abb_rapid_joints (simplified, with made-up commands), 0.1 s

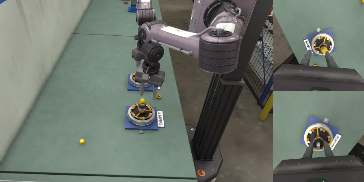R joints 97 16 -114 113 -67 -3 64, 356 -25 100, 1 0 -100, -85 -52 -1, 33. L joints 113 71 -122 135 -78 -2 43, 327 269 160, 0 0 -100, 95 -32 0, 46. Torso joints 770. Base. Camera 377 1003 762, 0 -78 -62, -100 -4 5
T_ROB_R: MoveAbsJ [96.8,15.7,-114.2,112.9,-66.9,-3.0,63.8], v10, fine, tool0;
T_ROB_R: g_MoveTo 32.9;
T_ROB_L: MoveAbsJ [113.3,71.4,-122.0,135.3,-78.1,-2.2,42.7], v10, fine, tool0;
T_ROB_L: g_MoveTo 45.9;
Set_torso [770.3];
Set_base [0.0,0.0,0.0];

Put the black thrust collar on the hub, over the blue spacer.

T_ROB_R: MoveAbsJ [96.2,15.6,-114.5,112.6,-66.5,-3.6,63.6], v40, fine, tool0;
T_ROB_R: g_MoveTo 0.3;
T_ROB_L: MoveAbsJ [113.3,71.4,-122.0,135.2,-78.1,-2.2,42.7], v10, fine, tool0;
Set_base [0.1,0.0,0.0];
